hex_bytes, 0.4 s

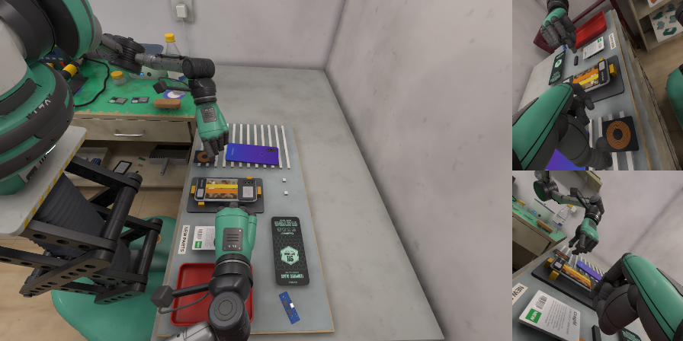R -32 467 262, -2 77 63, -1 -64 77, 0, tips 21 44 81, 17 47 124, 6 44 74, -10 40 66, -22 38 60. L -104 484 482, 0 100 1, -34 -1 94, 30, tips 16 -16 107, 16 -78 108, 7 -43 74, -10 -40 66, -22 -39 60. Base. Camera 538, 5 75 66, 100 -6 0

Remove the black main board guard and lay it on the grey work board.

800800800800800800FFF80080080080080080080080080080080080080080080079F7617C9815817660AF2800800800800800800800800800800800800800800800800800800
